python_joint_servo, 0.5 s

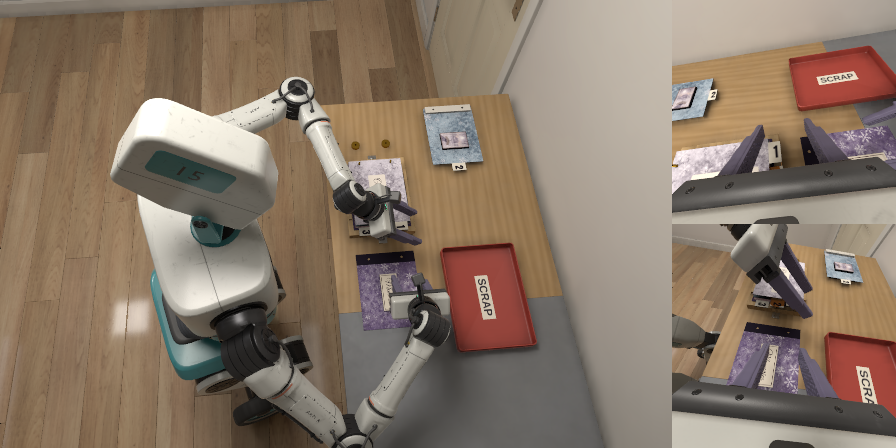R joints 29 44 -17 114 -97 87 -33, 455 -158 897, 19 64 -75, 96 -29 0, 54. L joints 82 19 -91 109 -140 77 78, 534 -28 891, 65 -20 -73, -30 -96 0, 74. Torso joints 309. Base. Camera 108 -504 2193, 17 39 -91, 93 -37 1
right.servo_j([0.506, 0.762, -0.290, 1.986, -1.701, 1.526, -0.580])
right.gripper.move(0.054)
left.servo_j([1.430, 0.333, -1.596, 1.899, -2.446, 1.348, 1.364])
left.gripper.move(0.074)
torso.move(0.309)
base.move(0.000, 0.000, 0.000)

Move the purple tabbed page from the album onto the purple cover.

right.servo_j([0.704, 0.490, -0.546, 1.842, -1.928, 1.483, -0.453])
left.servo_j([1.455, 0.525, -1.597, 1.729, -2.335, 1.086, 1.099])
